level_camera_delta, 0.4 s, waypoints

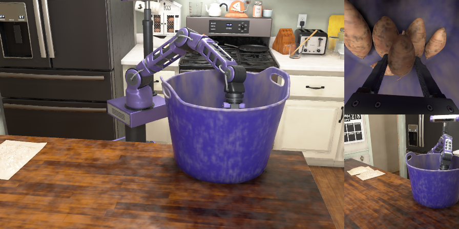R 228 614 1229, -3 94 -33, 100 0 -8, 56. Camera 707, 0 38 92, 100 0 0

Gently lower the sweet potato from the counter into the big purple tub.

R500505500500500500497
